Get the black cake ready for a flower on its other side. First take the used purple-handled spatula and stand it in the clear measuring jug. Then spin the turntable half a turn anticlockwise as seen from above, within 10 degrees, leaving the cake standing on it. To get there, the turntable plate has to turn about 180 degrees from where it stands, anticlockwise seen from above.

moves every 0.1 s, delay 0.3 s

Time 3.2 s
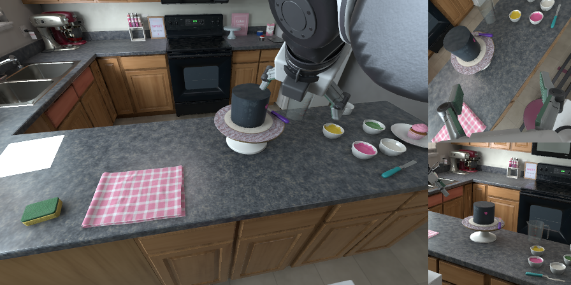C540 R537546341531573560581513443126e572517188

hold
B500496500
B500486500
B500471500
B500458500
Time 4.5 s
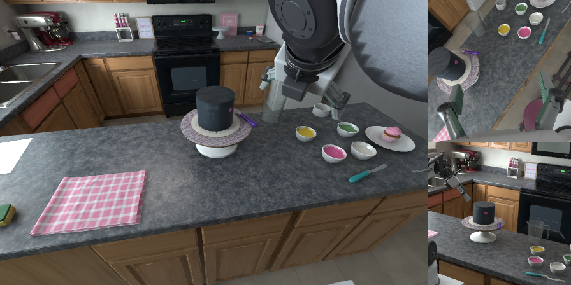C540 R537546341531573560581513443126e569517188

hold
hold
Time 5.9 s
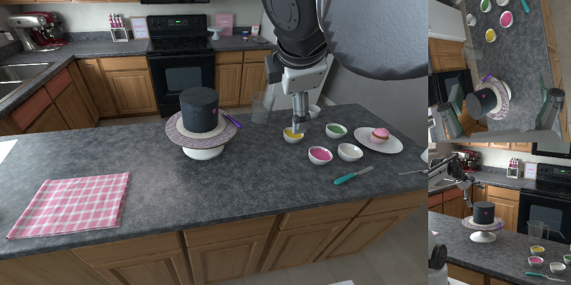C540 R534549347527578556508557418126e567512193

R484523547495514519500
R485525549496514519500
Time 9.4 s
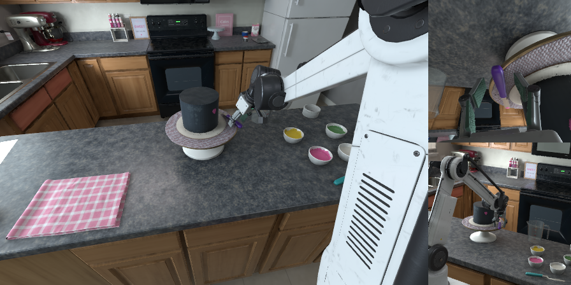C540 R519617425474590536419500442055e540500295

R500500500500500500465
hold
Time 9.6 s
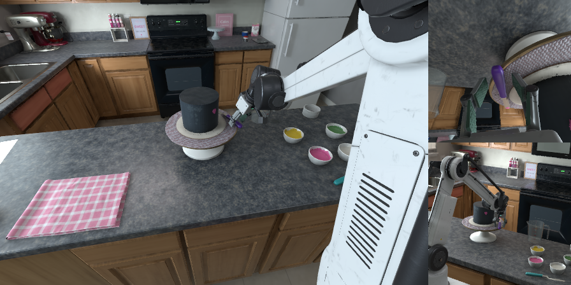C540 R519617425474590536419500442042e540500295

hold
hold
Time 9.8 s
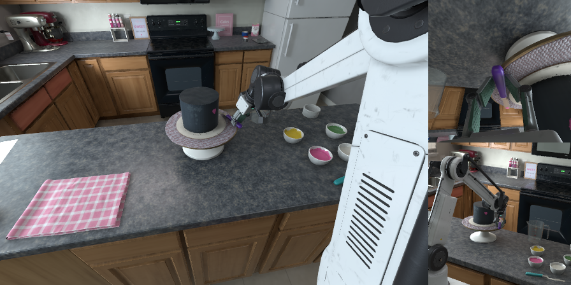C540 R519617425474590536419500442021e540500295

hold
hold
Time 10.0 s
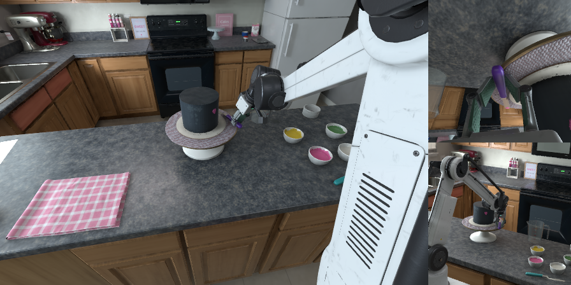C540 R519617425474590536419500442020e540500295

R501490500
R503479501500499499500
R511467505500497497500
R522459510499494494500
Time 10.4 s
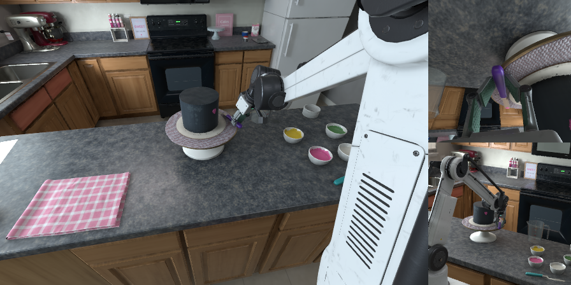C540 R519617425474590536419500442020e540500295

R535460518498490490500
R545463524498487487500
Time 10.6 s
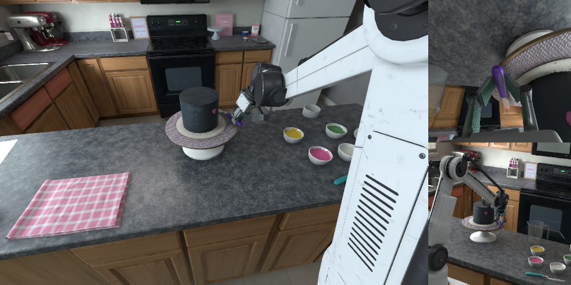C540 R520613426475590535419500441020e540499294

R549469528497485485500
R548472530497484484500
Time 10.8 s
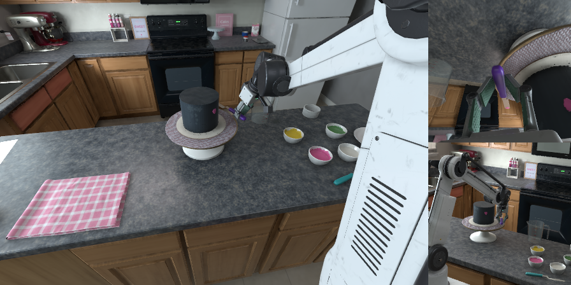C540 R524607427477591534421503438020e541499292

R544474531497484483500
R540475531497483483500
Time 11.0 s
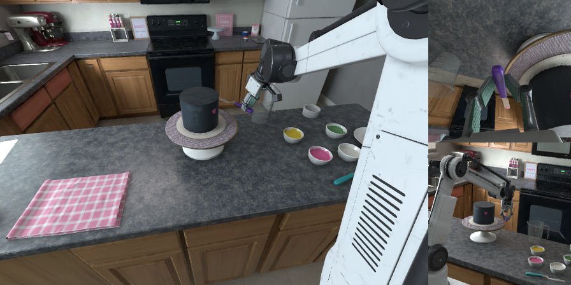C540 R531601431481593531427507432020e542499293

R535475531497483483500
R532474531497483483500
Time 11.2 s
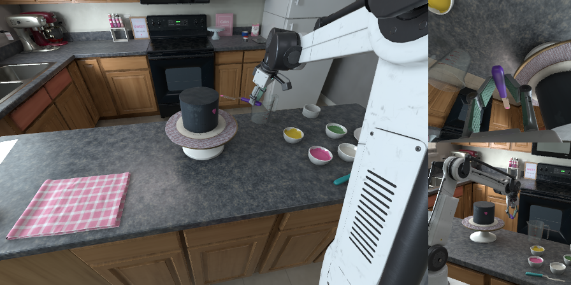C540 R539596436487595527434512426020e543500297

R528474532497484482500
R525475532497483482500
